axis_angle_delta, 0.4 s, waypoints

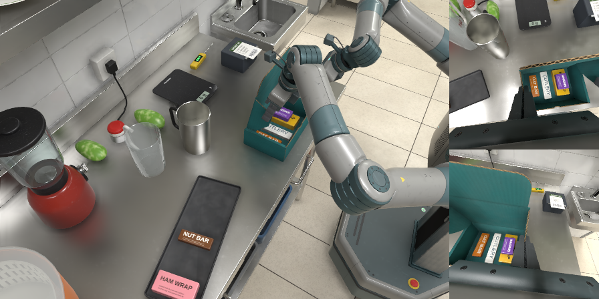R 629 46 161, 67 -8 -73, -12 -99 0, 2. L 663 253 173, 30 -4 -95, -14 -99 0, 2. Base. Camera 459 981 968, 27 -55 -79, -91 -42 -1

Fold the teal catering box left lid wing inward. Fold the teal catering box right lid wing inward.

right position: -2.2 1.2 -3.0; rotation: -0.02 -0.95 -0.32 18.9; gripper: 0.3
left position: -2.7 -0.1 -2.5; rotation: -0.23 -0.92 0.32 19.0; gripper: 0.3
base: 0.0 0.0 0.0
